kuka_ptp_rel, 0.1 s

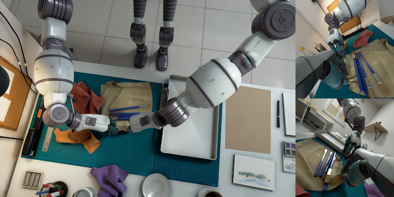R joints 59 23 -38 57 94 -72 -85, 789 -104 53, 6 29 -95, 1 96 29, 0, tips 22 51 152, 30 69 154, 6 67 153. L joints 82 32 -93 77 97 -34 -35, 762 25 58, 3 -6 -100, -39 92 -7, 2, tips 21 -47 153, 30 -70 155, 6 -69 155. Torso joints 529. Base. Camera 924 78 1038, -29 -3 -96, -14 99 1

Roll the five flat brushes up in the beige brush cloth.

R: PTP_REL {A1 0.36, A2 0.02, A3 -0.34, A4 -0.14, A5 -0.31, A6 -0.26, A7 0.55}
L: PTP_REL {A1 1.15, A2 -0.25, A3 -1.78, A4 0.49, A5 -3.65, A6 1.20, A7 7.92}
L: GRIP(7.2)
L: SET_thumb({thumb_x -0.8, thumb_y -1.6, thumb_z 0.2})
